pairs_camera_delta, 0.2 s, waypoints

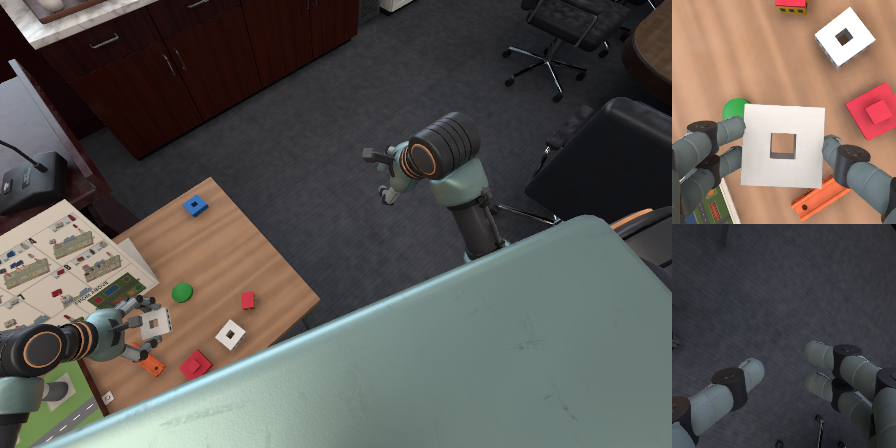R 104 -95 643, -17 4 98, 17 -98 7, 27, tips 0 -23 145, 12 22 146, -12 22 146. L -394 215 652, 19 15 97, 30 93 -20, 49, tips 0 33 145, 12 -33 146, -12 -33 146. Base. Camera 830, 0 -46 -89

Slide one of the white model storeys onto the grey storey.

R: position x=+3 y=-1 z=+1 rotation rx=-0.1 ry=-0.1 rz=+0.1 grip=-1 thumb thumb_x=+0 thumb_y=+0 thumb_z=+0 index index_x=+0 index_y=+0 index_z=+0 middle middle_x=+0 middle_y=+0 middle_z=+0 | L: position x=+2 y=-1 z=+0 rotation rx=-0.1 ry=-0.1 rz=+0.1 grip=-15 thumb thumb_x=+0 thumb_y=-14 thumb_z=-3 index index_x=+0 index_y=+11 index_z=-2 middle middle_x=+0 middle_y=+11 middle_z=-2 | base forward=-1 left=+10 turn_left=+1.1
